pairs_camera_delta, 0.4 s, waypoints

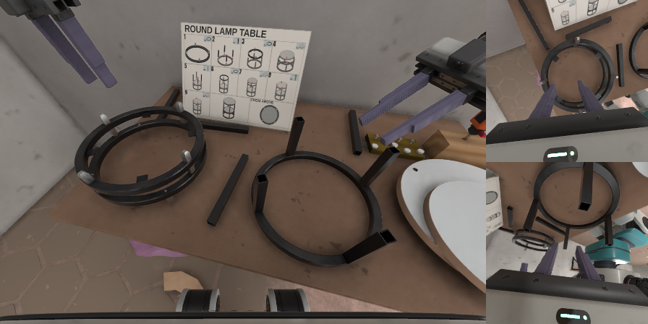R 249 -64 340, -76 57 32, 30 74 -60, 45. L -312 -181 395, 10 58 81, 91 27 -31, 56. Base. Head 0 50. Camera 1046, 0 -64 -77

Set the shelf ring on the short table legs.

R: position x=-154 y=+8 z=-12 rotation rx=+4.2 ry=+0.8 rz=-9.9 | L: position x=-45 y=+4 z=+129 rotation rx=+8.7 ry=+18.1 rz=+17.4 grip=-10 | base forward=+0 left=+0 turn_left=+0.0 | head pan=-0.1 tilt=+0.0
